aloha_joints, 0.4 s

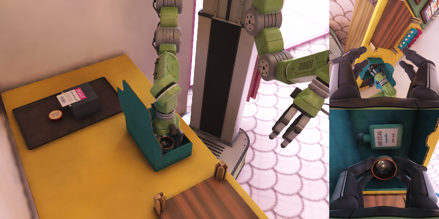R joints -30 13 34 52 138 123 15, 509 52 52, 0 0 -100, -89 46 0, 35, tips 19 -25 146, 18 26 145, -18 27 146, -18 -26 146. L joints 49 -7 48 94 115 -163 -130, 449 397 251, 52 -29 -81, 85 8 52, 80, tips 18 48 147, 18 -47 147, -18 -47 147, -18 47 147. Torso joints 695. Base. Camera 1124 437 922, -61 -39 -69, -53 85 0
[0.852, -0.131, 0.834, 1.633, 1.999, -2.849, -2.273, 0.63, 0.018, 0.048, 0.147, 0.018, -0.047, 0.147, -0.018, -0.047, 0.147, -0.018, 0.047, 0.147, -0.525, 0.235, 0.594, 0.904, 2.400, 2.150, 0.258, 0.28, 0.019, -0.025, 0.146, 0.018, 0.026, 0.145, -0.018, 0.027, 0.146, -0.018, -0.026, 0.146, 0.695, 0.000, 0.000, 0.000]

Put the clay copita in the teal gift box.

[0.852, -0.131, 0.835, 1.633, 2.000, -2.849, -2.273, 0.63, 0.018, 0.049, 0.147, 0.018, -0.047, 0.147, -0.018, -0.047, 0.147, -0.018, 0.048, 0.147, -0.526, 0.254, 0.518, 0.895, 2.463, 2.041, 0.321, 0.16, 0.019, -0.021, 0.145, 0.018, 0.020, 0.144, -0.018, 0.020, 0.145, -0.018, -0.019, 0.145, 0.695, 0.000, 0.000, 0.000]
